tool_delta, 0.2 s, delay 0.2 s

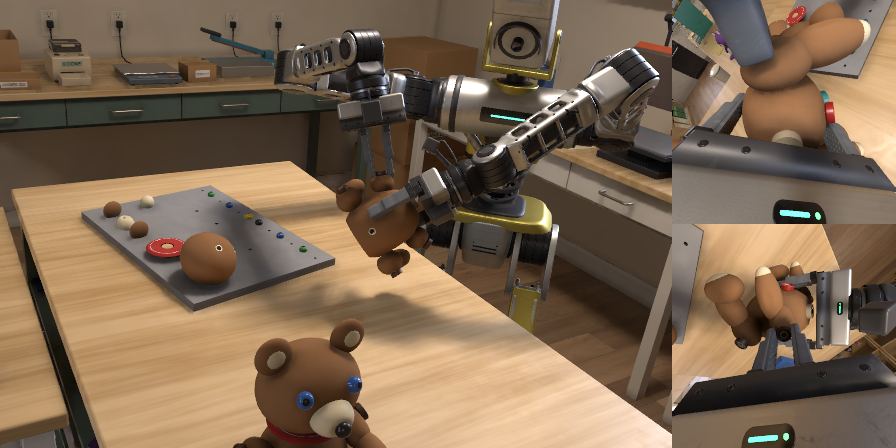R 108 383 1119, 24 91 -34, 97 -26 0, 20. L 120 469 1087, -84 54 -6, 37 64 67, 98. Base. Camera 625, 3 40 92, 100 -8 0

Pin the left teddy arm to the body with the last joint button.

R500500498500500500515 L498500499500500500490 B500500500
